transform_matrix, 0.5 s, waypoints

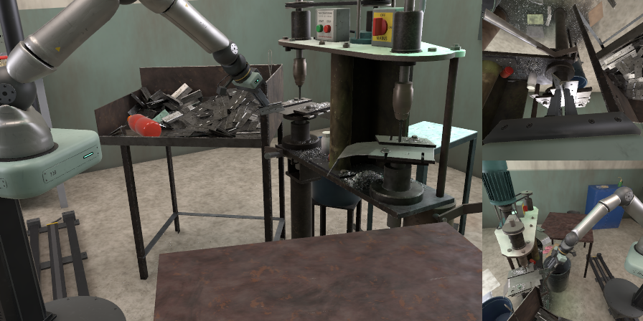R 522 546 868, 36 50 -79, -81 58 -1, 6. Base. Camera 953 -844 1190, -33 88 -34, 94 33 -5
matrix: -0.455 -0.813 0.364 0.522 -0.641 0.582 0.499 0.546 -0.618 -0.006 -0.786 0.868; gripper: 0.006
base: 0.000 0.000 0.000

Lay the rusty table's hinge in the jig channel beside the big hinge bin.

matrix: -0.446 -0.822 0.354 0.562 -0.647 0.569 0.507 0.611 -0.618 -0.003 -0.786 0.853; gripper: 0.000
